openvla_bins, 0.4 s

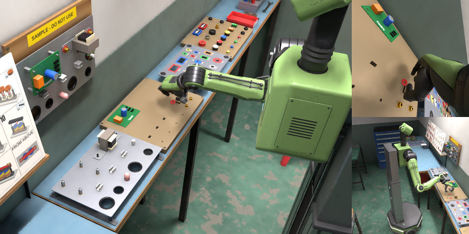R -10 -75 1643, 11 47 88, -86 -40 32, 16, tips 17 25 106, 17 69 108, 6 44 74, -10 40 66. Base. Camera 1011, 8 -77 -63

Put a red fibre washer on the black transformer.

128 129 130 129 127 127 44 128 128 128 128 128 128 128 128 128 128 128 128 128 128 128
